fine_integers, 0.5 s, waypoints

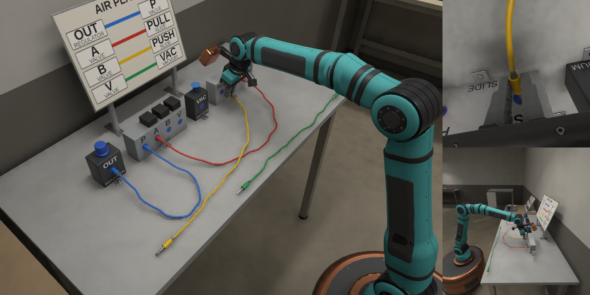R 868 -147 920, 30 1 -95, -1 100 0, 13. Camera 174 725 1697, 47 -55 -69, -77 -64 -1
86765,-14696,91958,-163,28396,65,1261

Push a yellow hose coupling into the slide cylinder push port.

88807,-14669,91900,-131,28343,39,41
